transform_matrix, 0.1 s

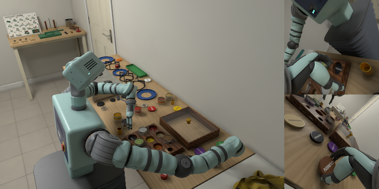R 601 -276 22, 0 0 -100, 11 99 0, 51, tips 13 8 105, 20 73 105, 5 72 105. L 330 144 92, 1 -1 -100, 44 90 0, 63, tips 13 -1 105, 20 -77 106, 6 -77 106. Base. Camera -120 -917 969, 39 77 -51, 88 -47 -4
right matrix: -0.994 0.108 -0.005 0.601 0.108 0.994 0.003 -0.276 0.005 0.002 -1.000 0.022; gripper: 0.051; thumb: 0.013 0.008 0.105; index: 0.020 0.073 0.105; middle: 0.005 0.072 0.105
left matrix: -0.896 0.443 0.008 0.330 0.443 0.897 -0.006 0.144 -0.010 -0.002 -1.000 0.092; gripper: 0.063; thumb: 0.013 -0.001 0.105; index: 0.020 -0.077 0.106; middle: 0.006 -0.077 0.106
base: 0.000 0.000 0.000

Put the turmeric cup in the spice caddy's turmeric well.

right matrix: -0.998 0.056 0.000 0.597 0.056 0.998 -0.004 -0.268 0.000 -0.004 -1.000 0.057; gripper: 0.037; thumb: 0.014 0.028 0.102; index: 0.019 0.062 0.105; middle: 0.005 0.061 0.103
left matrix: -0.889 0.459 0.001 0.327 0.459 0.889 0.001 0.198 -0.001 0.001 -1.000 0.091; gripper: 0.064; index: 0.020 -0.077 0.105
